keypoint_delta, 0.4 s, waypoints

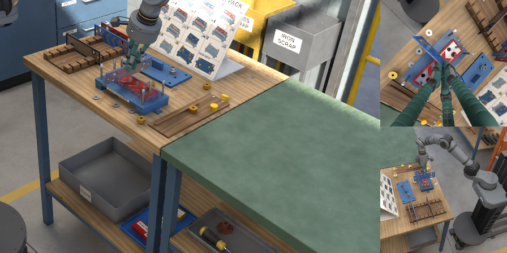R -113 840 1544, -23 95 21, -69 -31 65, 9. Base. Camera 1812, 6 57 82, 100 -10 0

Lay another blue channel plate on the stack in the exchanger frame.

R500509500514507486485494513
